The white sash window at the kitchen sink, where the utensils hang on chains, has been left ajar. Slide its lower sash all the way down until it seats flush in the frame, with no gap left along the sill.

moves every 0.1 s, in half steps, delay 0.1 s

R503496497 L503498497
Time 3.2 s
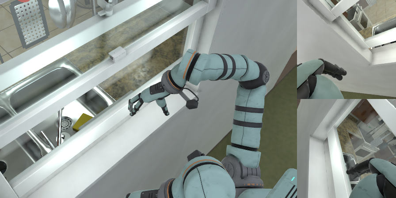C551 R511682383500600500400500499081t513490603i518589604m503590605e591673415 L505661305500600500600500500081t513510603i518411604m503411605e550647239

R500500497501502501500
R497506497501506504500
R492516497503512509500
R486528497507520513500
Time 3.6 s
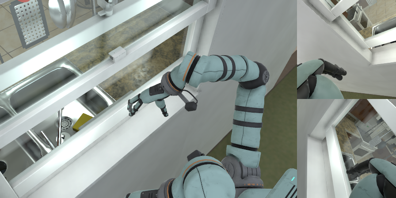C551 R510683383498600501400498503081t513490603i518589604m503590605e591674415 L505661305500600500600500500081t513510603i518411604m503411605e550647239

R482536498507526516500
R479538498507528518500
R477542497508530520500
R476542498510530521500
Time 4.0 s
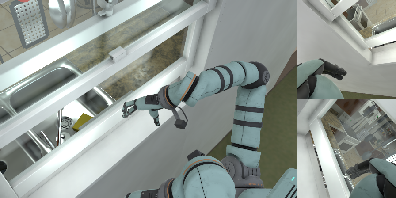C551 R506691384488599507403487520081t513490603i518589604m503590605e592675416 L505661305500600500600500500081t513510603i518411604m503411605e550647239

R476542498510530521500e497482483
R475542500508530520500e483482486
R475542503508528520500e472482485
R474542505507528521500e463480483
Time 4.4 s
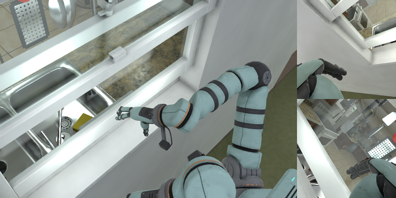C551 R499702385475595519415469542081t513490603i518589604m503590605e591670412 L506661304500600500600500500081t513510603i518411604m503411605e550647239

R473538507505528520500e459478475
R476532507507526518500e458476471
R482526507507522516500e462480473
R486518505504518513500e469486477
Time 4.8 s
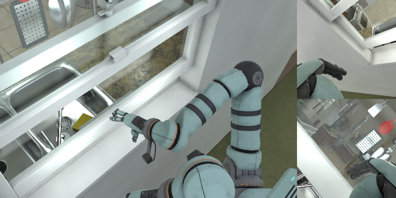C551 R493710387467590529429456555081t513490603i518589604m503590605e582665406 L505661305500600500600500500081t513510603i518411604m503411605e550647239

R491512506503512509500e476494487
R496504504503506506500e483500497
R499500501500504503500
hold
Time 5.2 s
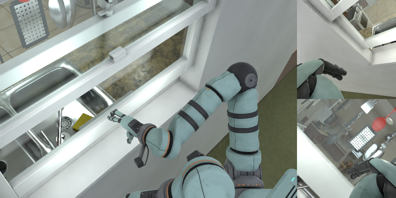C551 R490713389464587535438450561081t513490603i518589604m503590605e577663403 L505661305500600500600500500081t513510603i518411604m503411605e550647239

hold
hold
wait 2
R504494496
R507492496
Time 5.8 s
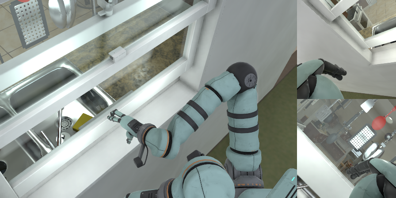C551 R490714389464587535438450561081t513490603i518589604m503590605e576663402 L505661305500600500600500500081t513510603i518411604m503411605e550647239

hold
hold
hold
R494498503503500500500e493510510
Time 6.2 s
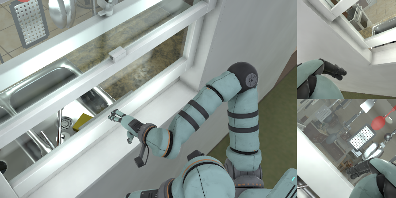C551 R490713389464587535438450561081t513490603i518589604m503590605e577663402 L505661305500600500600500500081t513510603i518411604m503411605e550647239

R490502510e487518518
R489506511e487518518
R490508510e487514515
R496514507e489514514
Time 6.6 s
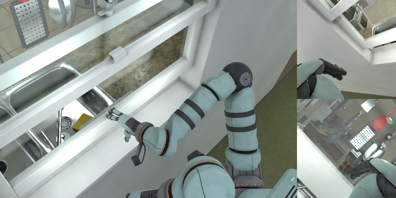C551 R488715391465586536438450561081t513490603i518589604m503590605e574666405 L505661305500600500600500500081t513510603i518411604m503411605e550647239

R499518501e487514513
R501522499e484516513
R503528497e483518514
R503542497e479520512
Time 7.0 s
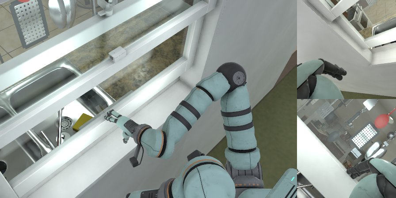C551 R487719392464586536439449560081t513490603i518590604m503591605e571669408 L505661305500600500600500500081t513510603i518411604m503411605e550647239

R499560501m500495502e473518507
R497578506i500492503m500490503e467522507
R497586506i500490504m500488504e462530512
R497582506i500488505m501486504e463534514
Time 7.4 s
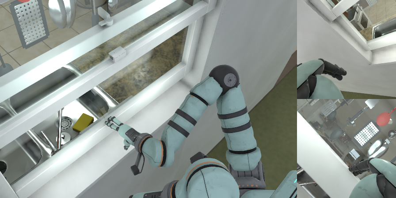C551 R488728391462584538440446559081t513490603i518597601m503599602e566672409 L507661304500600500600500500081t513510603i518411604m503411605e550647239

R497574506i500487505m501484504e467534512
R499562504i500487505m501485504e473526507
R500552503i500487504m501485503
R501540501m501486503
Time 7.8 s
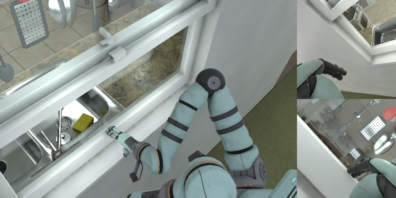C551 R487743392462585538440447559081t513489603i518590604m503592605e558678410 L506661304500600500600500500081t513510603i518411604m503411605e550647239

R503534500m501486502e489516506
R501526499e493518510
R503522500i500493502e493514507
R504518499m500489501
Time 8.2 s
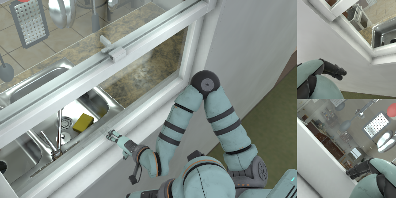C551 R487748392463585537439447560081t513490603i518586605m504589606e555680410 L505661305500600500600500500081t513510603i518411604m503411605e550647239

R504516499i500495502m500490501
R503520497
R503520500
R501518501
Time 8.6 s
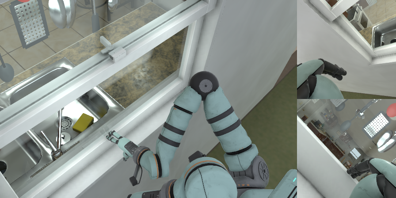C551 R487749392462585538440447559081t513490603i517591604m503593604e553681410 L506661304500600500600500500081t513510603i518411604m503411605e550647239

Ri501490503m501485503
Rm501484503
Ri501489504m501483503
R500514503i500488504m500482503
R500508503493500493500
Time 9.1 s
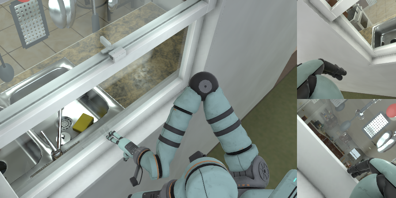C551 R487750392462584538440446559081t513489603i518592603m504593604e553681409 L506661304500600500600500500081t513510603i518411604m503411605e550647239

R500498500490500490500i500487504m500481503
R506482497489500489500
R513466490487500487500m501483502
R523450478486500486500
